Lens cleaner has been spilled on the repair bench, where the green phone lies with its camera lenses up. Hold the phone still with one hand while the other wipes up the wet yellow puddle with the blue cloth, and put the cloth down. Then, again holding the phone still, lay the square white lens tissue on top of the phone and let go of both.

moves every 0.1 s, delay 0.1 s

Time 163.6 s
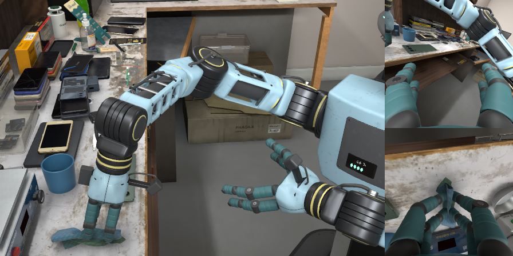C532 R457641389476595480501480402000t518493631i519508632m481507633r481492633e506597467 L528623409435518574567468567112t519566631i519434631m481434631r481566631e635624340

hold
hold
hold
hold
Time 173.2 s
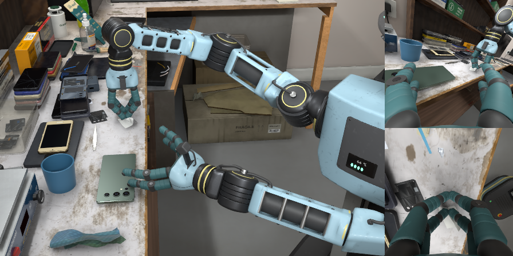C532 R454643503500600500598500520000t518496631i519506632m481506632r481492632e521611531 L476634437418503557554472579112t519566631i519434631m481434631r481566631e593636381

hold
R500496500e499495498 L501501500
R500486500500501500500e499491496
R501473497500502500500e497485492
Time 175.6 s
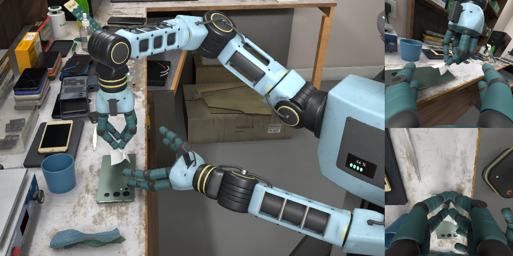C532 R457633454500600500600500507000t518496632i519506632m481506632r481492632e514589505 L476634437418503557554472579112t519566631i519434631m481434631r481566631e593636380

R501500501
hold
hold
R501499500
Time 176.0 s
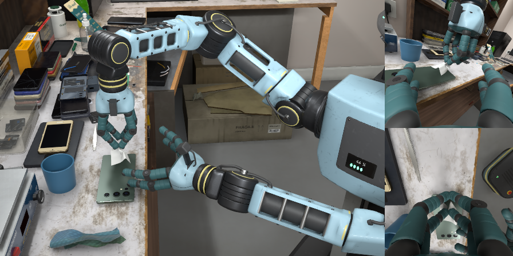C532 R457633454500600500600500507000t518496632i519506632m481506632r481492632e514589505 L476634437418503557554472579112t519566631i519434631m481434631r481566631e593636380

hold
hold
hold
Lm500497498
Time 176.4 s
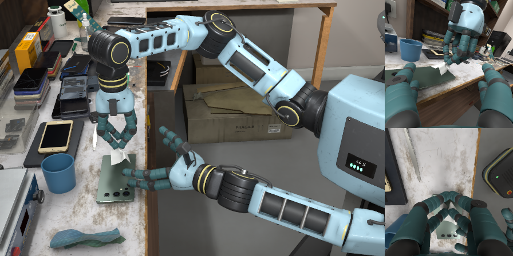C532 R457633454500600500600500507000t518496632i519506632m481506632r481492632e514589505 L476634437418503557554472579112t519566631i519434631m481434631r481566631e593636380

hold
hold
hold
R501504496
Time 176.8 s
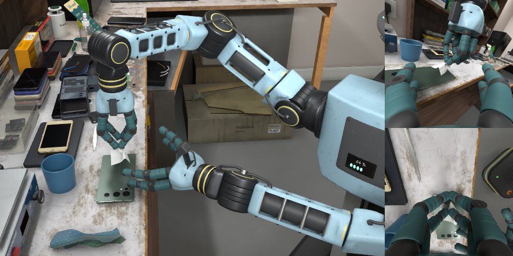C532 R457633454500600500600500507000t518496632i519506632m481506632r481492632e514589505 L476634437418503557554472579112t519566631i519434631m481434631r481566631e593636380

R501509492
R501513490 Lm500497499
R500513492
R500511495
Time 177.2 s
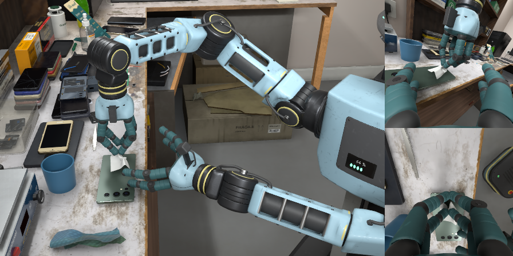C532 R457637452500600500600500507000t518496632i519506632m481506632r481492632e513589504 L476634437418503557554472579112t519566631i519434631m481434631r481566631e593636380

R500509498
R500505500 Lm500497499
hold
hold
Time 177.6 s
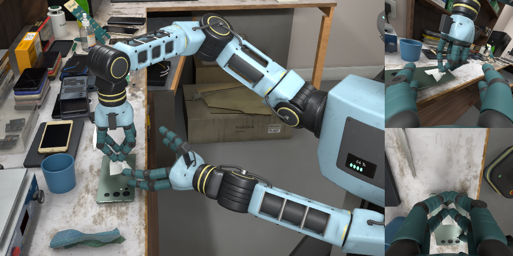C532 R457640451500600500600500507000t518496632i519506632m481506632r481492632e512591503 L476634437418503557554472579112t519566631i519434631m481434631r481566631e593636380

hold
hold
Lm500497499
Rt500514493i500478488m500480489r500522488
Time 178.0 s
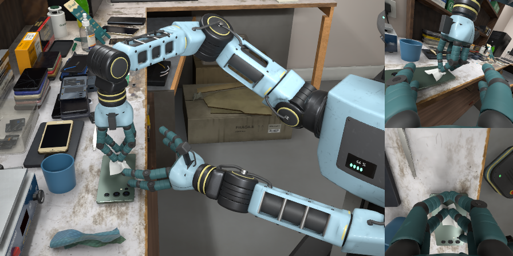C532 R457640451500600500600500507000t518496632i519506632m481506632r481492632e512591503 L476634437418503557554472579112t519566631i519434631m481434631r481566631e593636380

Rt500505496i500488493m500490493r500512493
Rt500492499i500504498m500505498r500497498
Rt500485499i500513499m500513499r500488499
Rt500487500m500514500r500487500
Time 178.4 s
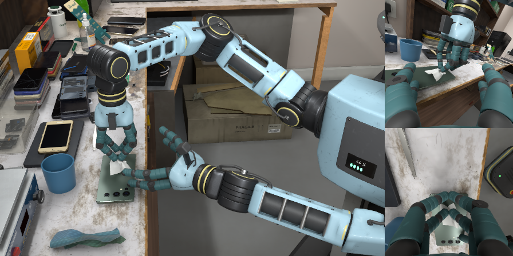C532 R457640451500600500600500507005t518489631i519510631m481511630r481490630e512591503 L476634437418503557554472579112t519566631i519434631m481434631r481566631e593636380

Rm500510501
Ri500505500r500496500
Rm500501500r500499500
hold
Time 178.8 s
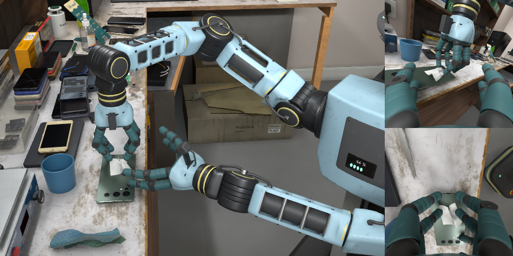C532 R457640451500600500600500507022t518481631i519519631m481520631r481480631e512591503 L476634437418503557554472579112t519566631i519434631m481434631r481566631e593636380

hold
R501487500t500491500i500509500m500508500r500491500 L507491498
R502474501t500480500i500520500m500520500r500480500e504489493 L514481495
R504460508 L525472492
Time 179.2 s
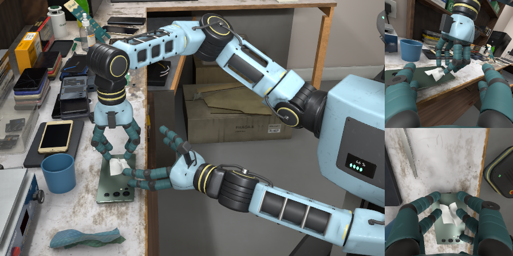C532 R456636451500600500600500507040t518471631i519527631m481527631r481473631e513589503 L477632436418504557554472579112t519566631i519434631m481432630r481566631e594633377

R508454517 L533469490m500501501
R512456527t500496500 L540471489m500502501
R514462534 L543473488
R513471533 L542477488
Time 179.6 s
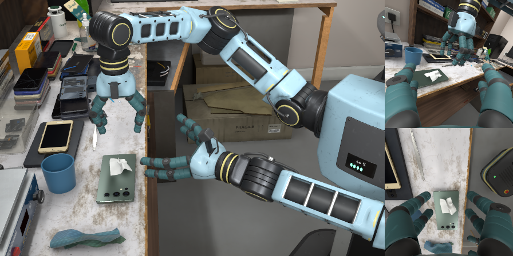C532 R460621459500600499600500507062t518460631i519539631m481539631r481461631e517586507 L490622432417503556553472580112t519566631i519434631m481433631r481566631e603618364

R511478528 L539480489m500501500
R507487517 L532483491
R504494508 L526487493
R502498502 L516491496
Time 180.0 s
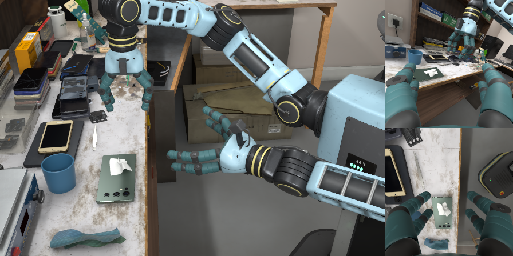C532 R462615466500600499600500507063t518460631i519539631m481540631r481461631e519587511 L501616428417503556553471580112t519566631i519434631m481434631r481566631e610609358

hold
hold
hold
hold
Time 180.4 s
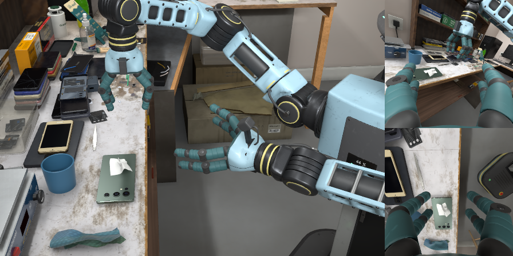C532 R462615466500600500600500507063t518460631i519539631m481540631r481461631e519586511 L503615428418504557554471579112t519566631i519434631m481434631r481566631e613606356

hold
hold
hold
hold
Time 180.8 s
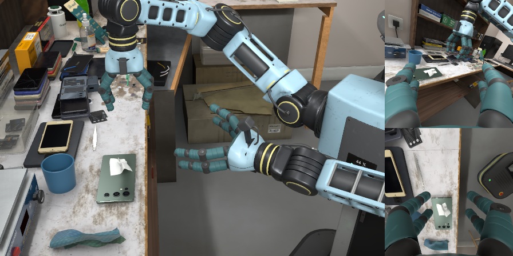C532 R462615466500600500600500507063t518460631i519539631m481540631r481461631e519586511 L503614428418504557554471579112t519566631i519434631m481434631r481566631e613606356

hold
hold
hold
hold
